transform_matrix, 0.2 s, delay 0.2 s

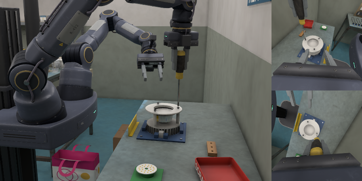R 511 22 249, -2 4 -100, 89 45 0, 29. L 404 130 183, 22 -79 -57, -96 -27 0, 52. Base. Camera 543 -1013 415, -17 95 -24, 98 18 0
right matrix: -0.454 0.891 -0.023 0.511 0.889 0.455 0.044 0.022 0.050 0.000 -0.999 0.249; gripper: 0.029
left matrix: 0.152 -0.964 0.217 0.404 -0.550 -0.265 -0.792 0.130 0.821 0.001 -0.571 0.183; gripper: 0.052
base: 0.000 0.000 0.000

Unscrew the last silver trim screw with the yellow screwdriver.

right matrix: 0.491 0.871 0.025 0.512 0.870 -0.492 0.043 0.022 0.049 0.000 -0.999 0.249; gripper: 0.000
left matrix: 0.152 -0.964 0.218 0.404 -0.550 -0.266 -0.792 0.130 0.821 0.001 -0.571 0.183
